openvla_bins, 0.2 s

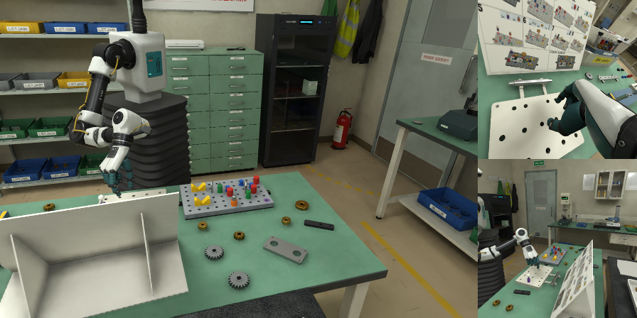R -371 96 966, 16 92 36, -41 40 -82, 23, tips 15 21 124, 15 73 125, 7 43 74, -10 41 66, -22 39 59. Base. Camera 624, 3 -89 -45

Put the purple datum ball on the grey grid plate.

96 129 126 124 156 137 60 128 128 128 128 128 128 128 128 128 128 128 128 128 128 128 128 128 128
